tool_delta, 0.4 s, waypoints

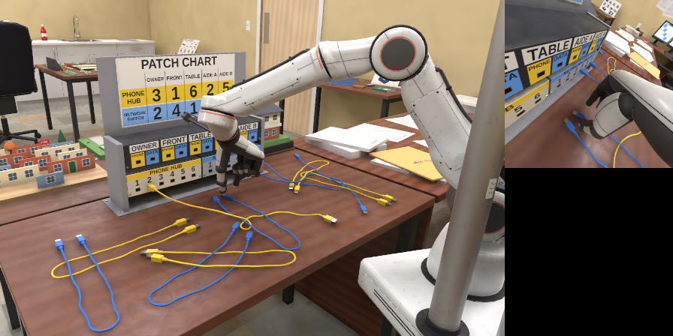R -54 454 1061, -15 98 12, 59 -1 81, 23, tips 21 36 176, 22 98 178, 9 62 106, -14 57 94, -31 56 84. Base. Camera 508, 1 36 93, 100 -2 0

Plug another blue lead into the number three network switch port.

R498500507500500499499t500499501i500500499m500500500r500500500l500500500 B500500500
